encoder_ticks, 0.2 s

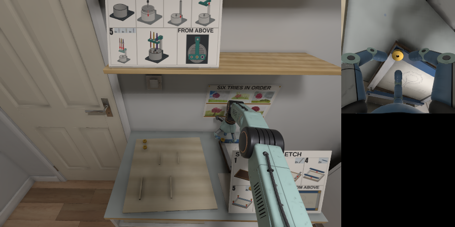R joints 11 70 37 1 67 76, 682 -130 61, 1 0 -100, 6 -100 0, 47, tips 0 -32 132, 28 16 133, -27 16 133. Torso joints 307. Base. Camera 56 211 771, 78 1 -63, 1 -100 0
2168,2848,2469,2060,2808,2909,47,0,-32,132,28,16,133,-27,16,133,307,0,0,2048

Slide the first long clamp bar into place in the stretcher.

2194,2796,2561,2068,2777,2719,48,0,-32,132,28,16,133,-27,16,133,307,0,0,2048
